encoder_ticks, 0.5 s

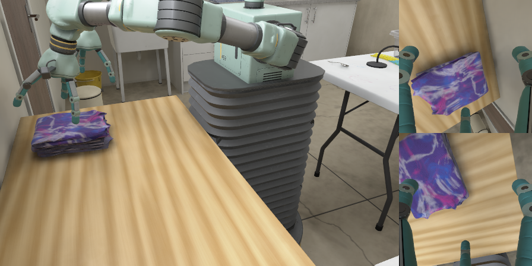R joints 113 23 -105 85 -104 97 -8, 570 -102 175, 14 2 -99, -78 -62 -12, 142, tips 0 -83 147, 71 41 146, -71 41 146. L joints 111 19 -110 71 -104 83 37, 668 105 174, 34 -6 -94, 93 18 32, 142, tips 0 82 146, 71 -41 147, -71 -41 146. Torso joints 264. Base. Camera 582 949 509, -31 -82 -49, -93 36 0
3334,2306,853,3015,861,3156,1953,142,0,-83,147,71,41,146,-71,41,146,3315,2259,802,2851,868,2989,2466,142,0,82,146,71,-41,147,-71,-41,146,264,0,0,2048

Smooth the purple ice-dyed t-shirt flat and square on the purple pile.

3319,2305,852,3015,863,3137,1898,118,0,-67,147,56,32,147,-56,32,147,3315,2259,802,2851,868,2989,2466,142,0,82,147,71,-41,147,-71,-41,146,264,0,0,2048
